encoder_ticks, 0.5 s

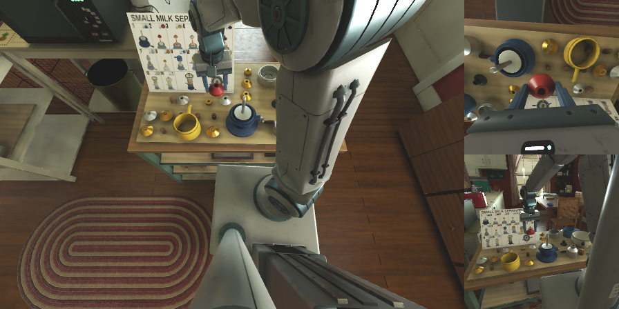R joints -49 13 -18 113 5 55 18, 417 234 210, 0 0 -100, -19 98 0, 54. Torso joints 453. Base. Head 3 69. Camera -21 153 678, 36 2 -93, 5 -100 0
1493,2197,1846,3333,2102,2669,2249,54,453,0,0,2048,2082,2831

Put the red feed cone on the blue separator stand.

1568,2091,1803,3439,2063,2667,2149,49,453,0,0,2048,2082,2831
